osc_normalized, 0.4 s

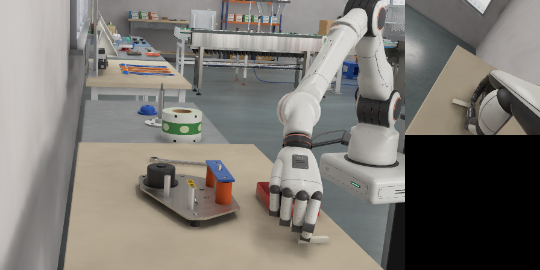R 577 476 860, 2 4 -100, 42 91 4, 2, tips 24 47 154, 26 80 156, 9 61 101, -14 57 89, -30 56 81. Base. Camera 1187 1467 1347, -34 -91 -23, -94 33 6

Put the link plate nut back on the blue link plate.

[0.085, -0.241, 0.225, -0.002, -0.001, -0.158, 1.00, 0.002, 0.007, -0.001, 0.000, 0.000, 0.000, 0.001, -0.001, -0.036, -0.001, 0.006, -0.036, -0.004, 0.007, -0.027, 0.000, 0.000, 0.000]
